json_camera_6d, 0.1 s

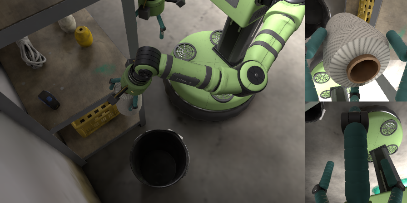R -3 -262 857, 1 44 90, -58 -73 36, 102. L -88 -26 819, -33 33 88, -91 -35 -21, 96. Camera 1406, -1 -44 -90
{"right": {"position": [-0.003, -0.262, 0.857], "rotation": [-0.815, 0.525, -0.246, -0.580, -0.731, 0.360], "gripper": 0.102}, "left": {"position": [-0.088, -0.026, 0.819], "rotation": [-0.240, 0.877, -0.417, -0.913, -0.349, -0.209], "gripper": 0.096}}

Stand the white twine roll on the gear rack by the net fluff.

{"right": {"position": [-0.003, -0.263, 0.857], "rotation": [-0.815, 0.525, -0.246, -0.580, -0.730, 0.361], "gripper": 0.102}, "left": {"position": [-0.133, -0.074, 0.819], "rotation": [-0.429, 0.819, -0.381, -0.848, -0.510, -0.143], "gripper": 0.087}}
